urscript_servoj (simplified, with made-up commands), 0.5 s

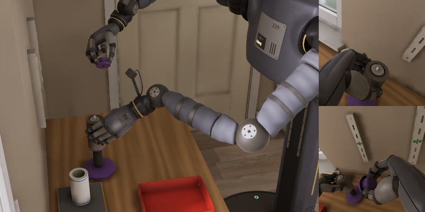R joints 74 81 -81 111 82 -27 65, 561 -290 303, 21 72 -67, 96 -28 1, 25, tips 15 26 124, 24 65 125, 6 67 125, -10 42 58, -21 41 53. L joints 50 4 -67 78 -3 -60 125, 657 -116 170, 42 -65 -63, -84 -54 -1, 50, tips 15 -15 125, 21 -79 125, 4 -81 125, -12 -76 122, -27 -78 109. Torso joints 707. Base. Camera 1058 1142 1067, -37 -76 -53, -90 44 0
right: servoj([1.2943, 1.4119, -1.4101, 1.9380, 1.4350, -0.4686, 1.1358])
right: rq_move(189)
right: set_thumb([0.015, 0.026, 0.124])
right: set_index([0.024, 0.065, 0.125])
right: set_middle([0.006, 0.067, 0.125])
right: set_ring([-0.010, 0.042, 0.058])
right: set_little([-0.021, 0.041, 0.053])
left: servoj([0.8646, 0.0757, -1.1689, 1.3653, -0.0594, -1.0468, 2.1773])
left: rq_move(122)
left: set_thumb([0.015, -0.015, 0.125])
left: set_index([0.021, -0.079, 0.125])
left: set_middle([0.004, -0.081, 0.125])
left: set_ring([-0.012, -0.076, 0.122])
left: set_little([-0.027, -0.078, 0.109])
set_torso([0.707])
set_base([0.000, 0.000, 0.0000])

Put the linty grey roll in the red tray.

right: servoj([1.2932, 1.4118, -1.4109, 1.9381, 1.4337, -0.4670, 1.1363])
right: rq_move(231)
right: set_thumb([0.016, 0.036, 0.122])
right: set_index([0.023, 0.061, 0.124])
right: set_middle([0.006, 0.063, 0.124])
right: set_ring([-0.010, 0.043, 0.057])
right: set_little([-0.021, 0.041, 0.052])
left: servoj([0.9326, 0.0817, -1.1329, 1.4497, 0.0245, -1.1525, 2.1178])
left: rq_move(167)
left: set_thumb([0.016, -0.026, 0.123])
left: set_index([0.021, -0.070, 0.125])
left: set_middle([0.004, -0.075, 0.124])
left: set_ring([-0.012, -0.073, 0.122])
left: set_little([-0.027, -0.075, 0.109])
set_base([0.000, 0.000, 0.0004])
